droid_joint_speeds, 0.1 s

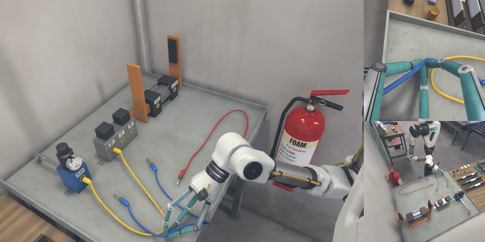R joints -9 18 -29 135 30 -75 63, 393 31 37, 32 64 -70, 91 -42 3, 0, tips 0 -5 200, 3 5 201, -4 2 201. Torso joints 449. Base. Camera 162 332 763, 39 -65 -65, -87 -50 -2

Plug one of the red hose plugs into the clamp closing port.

[0.00, 0.00, 0.00, 0.00, 0.00, 0.00, 0.00, 0.87, 0.000, 0.000, 0.000, 0.000, 0.000, 0.000, 0.000, 0.000, 0.000, 0.000, 0.000, 0.000, 0.00]
